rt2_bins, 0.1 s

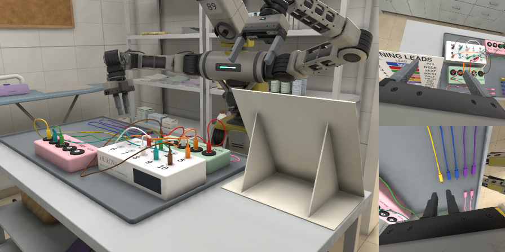R 436 -280 120, 4 23 -97, -99 15 0, 21. L 503 284 339, 60 -16 -79, -26 -97 0, 110. Base. Camera 1294 659 388, -78 -57 -26, -58 81 -2

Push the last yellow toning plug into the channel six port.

0 128 127 117 141 125 126 206 128 128 128 128 128 128 0 128 128 128
